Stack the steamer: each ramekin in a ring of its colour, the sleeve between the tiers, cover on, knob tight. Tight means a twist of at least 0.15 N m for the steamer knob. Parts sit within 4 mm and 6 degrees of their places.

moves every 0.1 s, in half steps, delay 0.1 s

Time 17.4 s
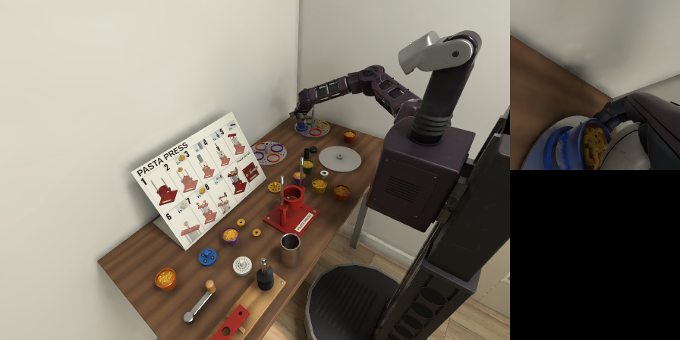C541 R547672538525596508471500596043t512510604i520567605m505566605r492536547l482535543e601603487

R500506497
R500508497
R500510497t502519497
R500508497
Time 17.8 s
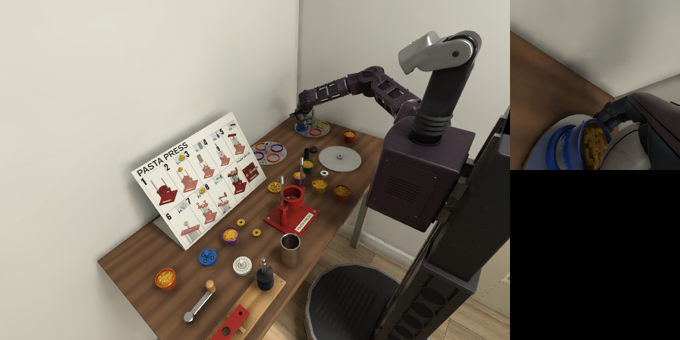C541 R547674538525596508471500596043t512510604i520567605m505566605r492536547l482535543e601604487

R500504497
R500498497
hold
R500498497
hold
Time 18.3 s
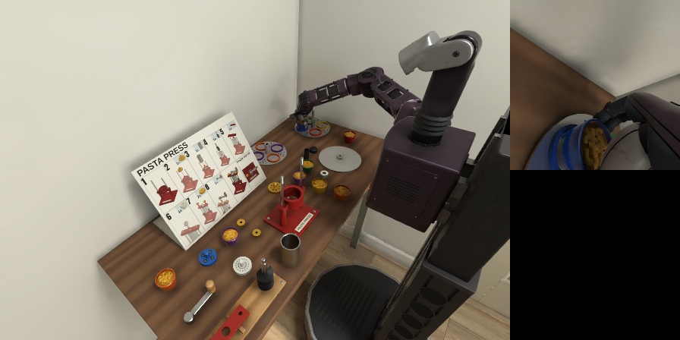C541 R547674538525596508471500596043t512510604i520567605m505565605r492536547l482535543e601604487

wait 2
Rt501513499i500493500m500494499
Rt500503500i500498500m500499500
Rt500498500i500501500m500502500
Rt500497500i499504500m500504500
Rt500494500i500507500m500508500r500500501l500500501
Rt500492500i500508500m500509500l500499503
Rt500495500r500498505l501498503
